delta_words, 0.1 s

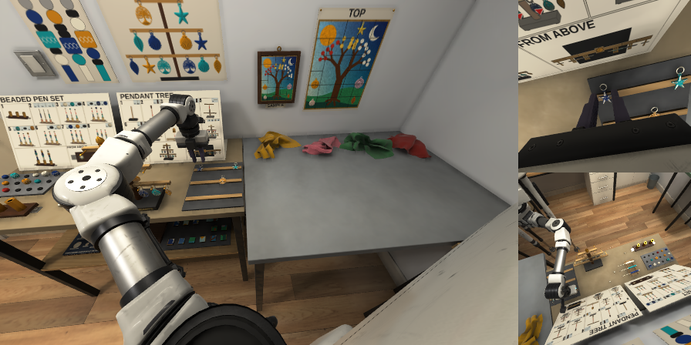R -250 428 578, 0 100 3, 100 0 9, 24. Base. Camera 483, 0 66 75, 100 0 0

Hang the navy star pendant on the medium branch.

R down 5 away 7 tipnear 2 B500500500
